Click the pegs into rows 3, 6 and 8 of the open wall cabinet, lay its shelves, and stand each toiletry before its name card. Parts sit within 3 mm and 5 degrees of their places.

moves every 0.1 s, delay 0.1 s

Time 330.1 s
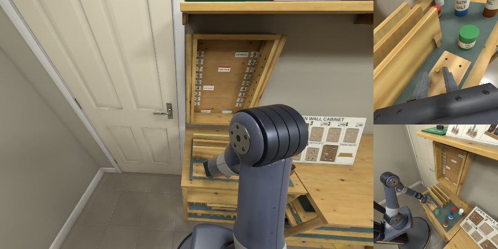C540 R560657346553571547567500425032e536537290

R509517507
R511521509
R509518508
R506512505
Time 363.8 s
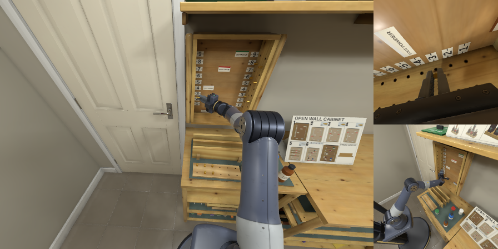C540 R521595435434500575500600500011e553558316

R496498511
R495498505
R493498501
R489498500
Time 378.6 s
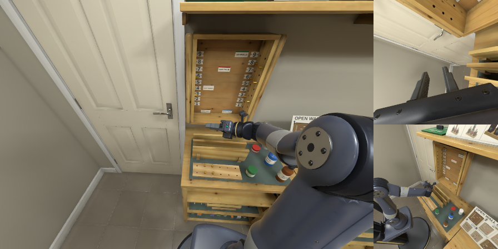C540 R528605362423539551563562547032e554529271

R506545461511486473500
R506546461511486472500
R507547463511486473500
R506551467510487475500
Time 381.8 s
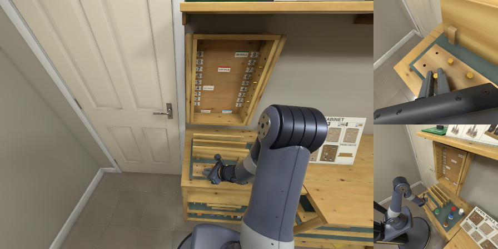C540 R526666342444571544562500579011e555542299

R500493500
R500483500500500501500
R500468501498502505500
R500457503496505509500
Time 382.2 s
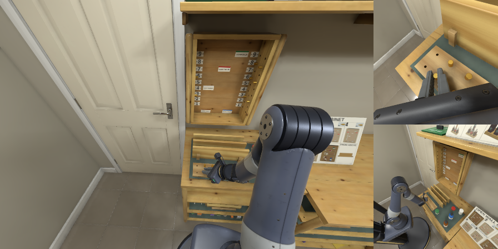C540 R526661342444570543562501578011e554537291

R499450508494507514500
R498445513492509518500
R498442519491510521500
R498440525490511523500
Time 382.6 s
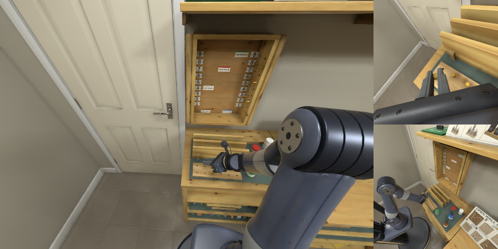C540 R525639346434561544568524569011e553530277

R497440529490511523500
R497442532491511522500
R498443534491512522500
R498442536491512522500
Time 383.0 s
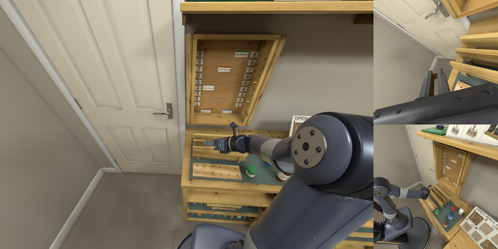C540 R524613360424544548565555552011e553529272

R498442536491511522500
R499443535491511522500
R499443536491511523500
R499442536491511523500
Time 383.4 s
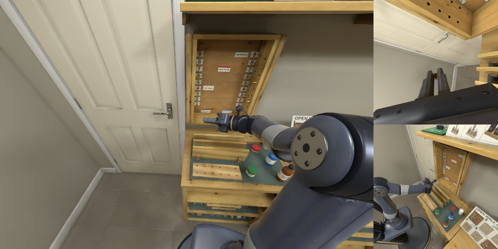C540 R523588375421527556550580532011e552529273

R499443536491512522500
R500445535491512521500
R500448537491510520500
R500451540492510519500
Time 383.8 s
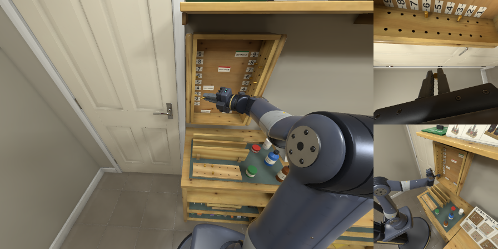C540 R522564391425511565525596513011e551530276

R500459543494509516500
R499468545495507513500
R499479546496505509500
R499486546498504506500
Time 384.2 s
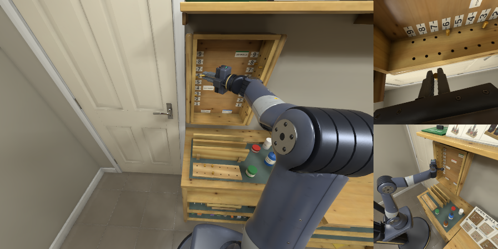C540 R522548411431502573504600502011e551535287

R499492543
R498497536500501502500
R499499526
R500500514
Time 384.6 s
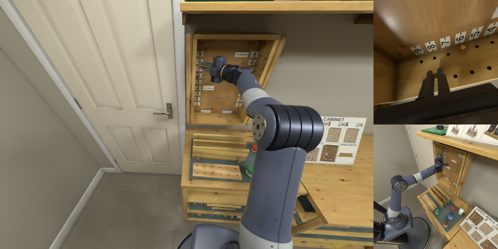C540 R520545428433500574500600500011e552544301

R501500505
hold
hold
hold
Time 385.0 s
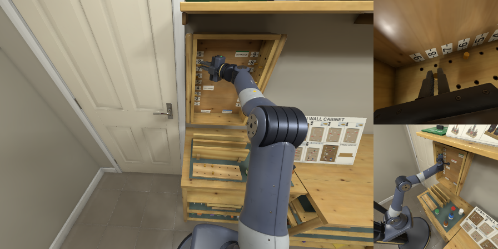C540 R520545431433500574500600500011e552545303

hold
hold
R501498497
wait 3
R501499507500501500500
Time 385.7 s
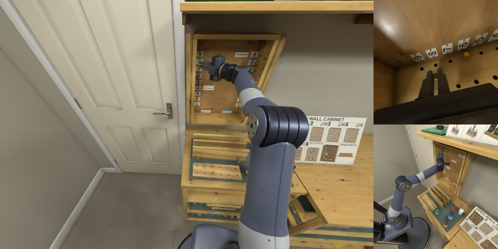C540 R521545431433500574500600500011e552545303

R501499515500502500500
R500499518500502500500
R500499517
R499499511
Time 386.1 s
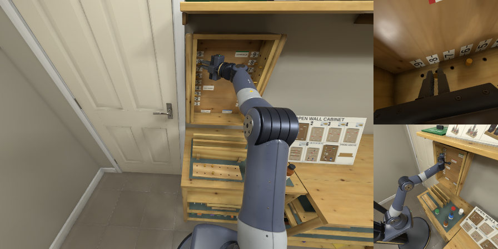C540 R521545437435501576500600499011e552551310

R496499505
R492498501
R489498500
R488499499
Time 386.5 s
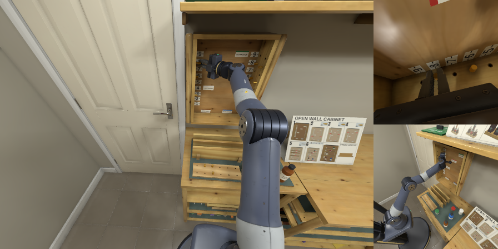C540 R518545440435500576500600500011e550553312

R487499499
R488499499
R491499499
R497498498
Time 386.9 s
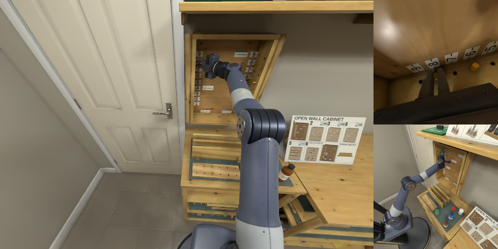C540 R516545441436500576500600499011e549552311

R500498498501499500500
R501498498
hold
hold
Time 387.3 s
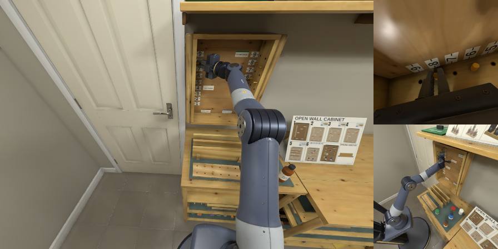C540 R517545440435500576500600500011e550552311

R499499498500500500521
hold
hold
hold
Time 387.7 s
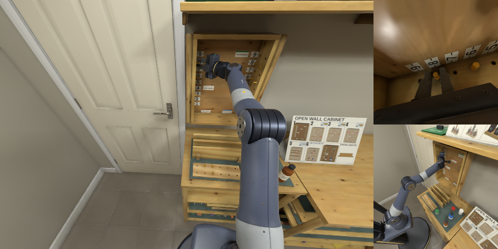C540 R516545440435500576500600500029e550552311

hold
hold
R504498495
R509499489
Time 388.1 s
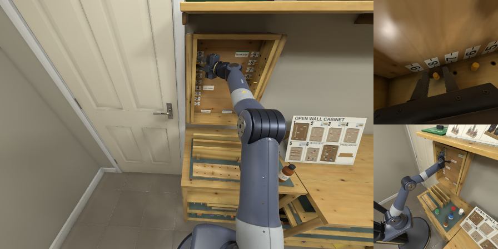C540 R517545440435500576500600500032e550552311

R515498478
R520499465
R517499452500499500500
R511501442500499499500
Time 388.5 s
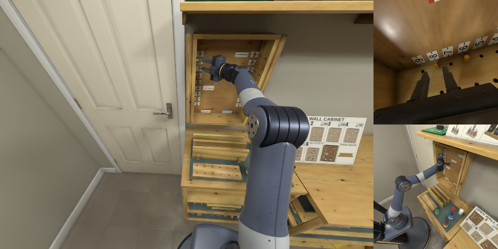C540 R524545426435500576500600500032e552541297

R505507439501498496500
R503515439502496492500
R502526441504494487500
R503536445505493482500
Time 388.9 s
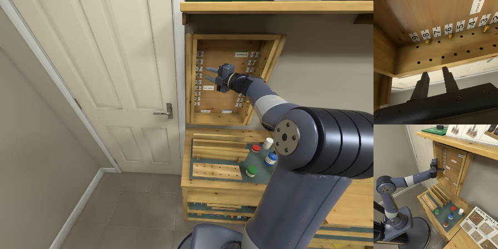C540 R525552400432504573511599505032e551530276

R503545452506491478500
R503552459508489475500
R503555465508488474500
R504557467508488473500
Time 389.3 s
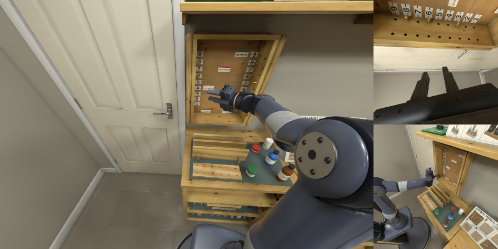C540 R527573382426521564542588520032e551528268

R504556468509488473500
R504557468509488472500
R505556468508489473500
R505556468508489473500
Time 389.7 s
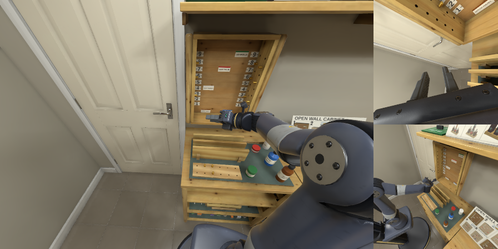C540 R528598368429542556568561539032e551527266

R506556469509489472500
R506555469509489473500
R506555471508489475500
R506556474507490476500
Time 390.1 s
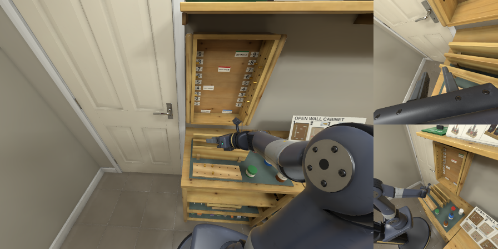C540 R531622355441561553578525558032e551527265

R505557479506492479500
R502556484504494485500
R501551490503496490500
R500542496502497494500
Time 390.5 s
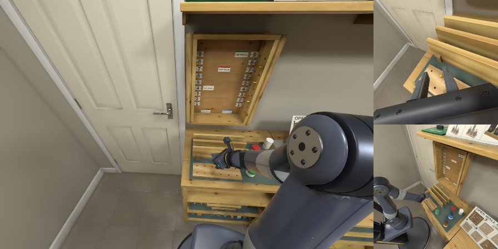C540 R532646348452570553575502566032e552531278

R499531499
R500520500
R500510500
hold
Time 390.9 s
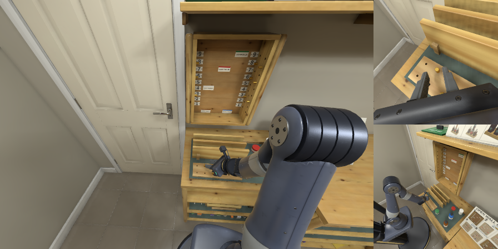C540 R532656348453571553574500567032e554535288

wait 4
R500499500
hold
R500500500
hold
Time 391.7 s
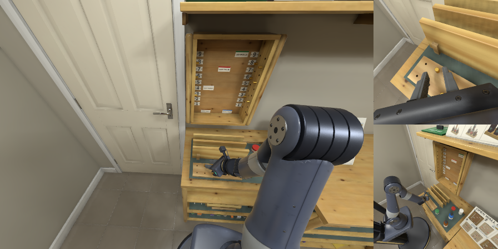C540 R531656348453571553574500567032e554535288

hold
R499504502500500500488
R496510505
R492517508
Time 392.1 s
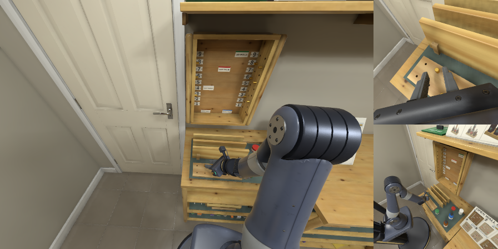C540 R531658349453571553574500567024e554537291

R490520510
R492517508
R495512506500500500481
R498505502
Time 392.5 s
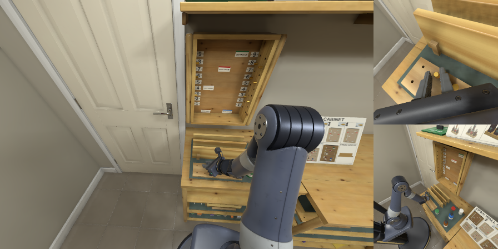C540 R527665352453571552574500567015e552543300

hold
R500501499
R500499499
R500492499
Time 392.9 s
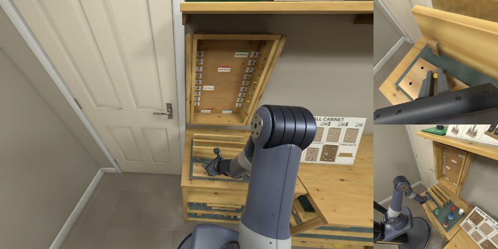C540 R527666353453571553574500567011e552543301

R500481500500501501500
R500468501499502505500
R499458504497504510500
R499452509494506516500
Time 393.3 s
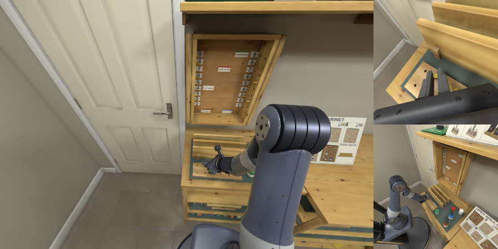C540 R527656354450569553576505565011e552536290

R498450514492508522500
R497452520491510526500
R496455524490511528500
R496457527490512529500
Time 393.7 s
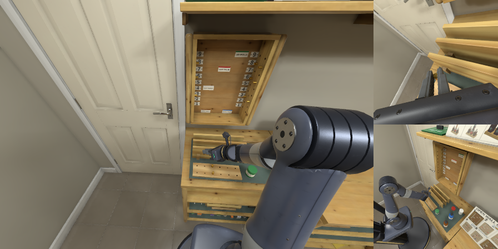C540 R525635361436557552576538552011e554533283

R496460529491512529500
R496463530491512529500
R497466531490512528500
R498466532490512528500
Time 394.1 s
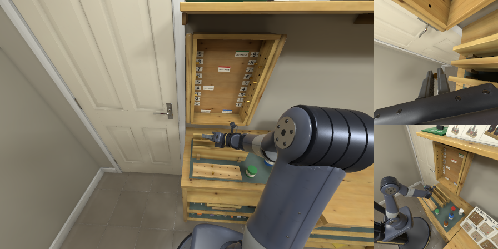C540 R523618374426535558559574531011e555535286

R498466531491511528500
R498466532491511528500
R498467535491512528500
R497471541492511525500
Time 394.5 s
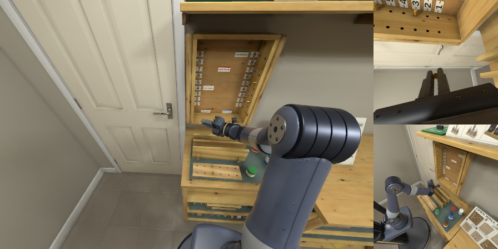C540 R522604389427513567526596511011e554537291

R497475546494509521500
R496484546496506513500
R495493540498503506500
R497497528
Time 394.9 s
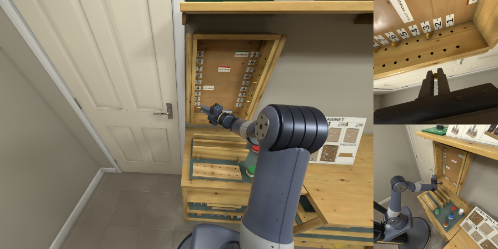C540 R521595408432501574501600500011e552543301

R499499516
R499500506
hold
hold
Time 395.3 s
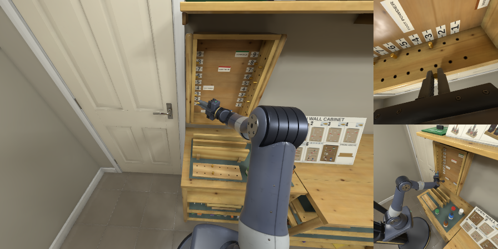C540 R520595415433500574500600500011e552545303

hold
hold
hold
R501499498
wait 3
R501499506500501500500
R502499514
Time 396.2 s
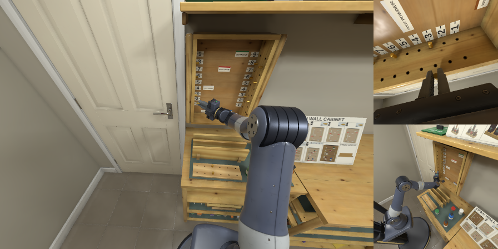C540 R520595415433500574500600500011e552545304

R501499518
R500498517
R498498512
R497499505
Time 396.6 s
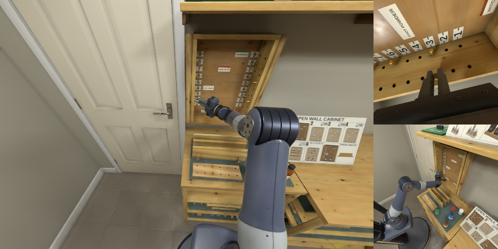C540 R520595423433500575500600500011e552549308

R493499501
R489499500
R487499499
R487499499
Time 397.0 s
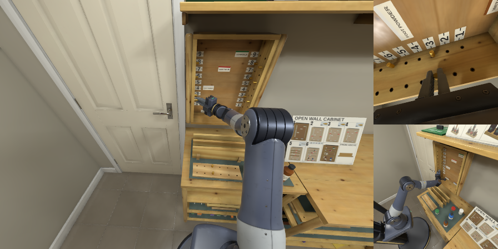C540 R517595424434500575500600500011e550550309

R488499499
R492499499
R497499499
R500499498
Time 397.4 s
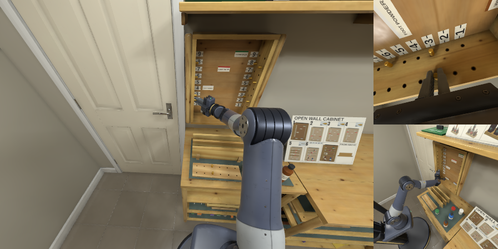C540 R515595424434500576500600500011e549549309

R500499498
hold
hold
R500499499500500500500
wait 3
R501499498500500500521
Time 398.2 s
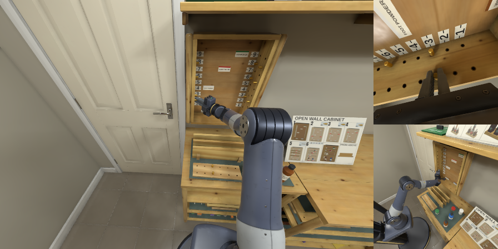C540 R516595424434500575500600500011e550550309

hold
hold
R500499499
R502499497
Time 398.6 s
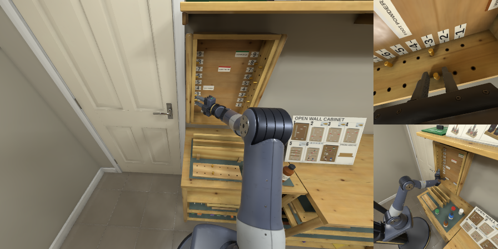C540 R516595424434501575500600500032e550549309

R507499490
R514498480
R519498466
R520501453501498498500
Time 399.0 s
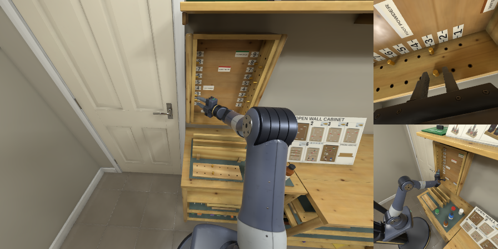C540 R520595418434500575500600500032e552545303

R517506442503496493500
R512514439505494486500
R510520440507491478500
R510524445509489474500
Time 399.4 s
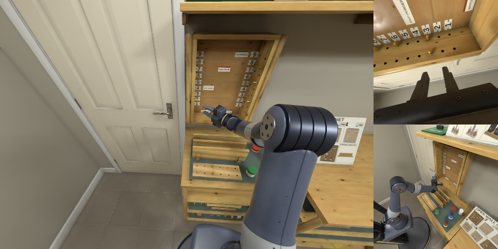C540 R527599394430507571515599506032e556537290

R511527450510488472500
R510527455509487472500
R511527457509487472500
R511527459509488472500
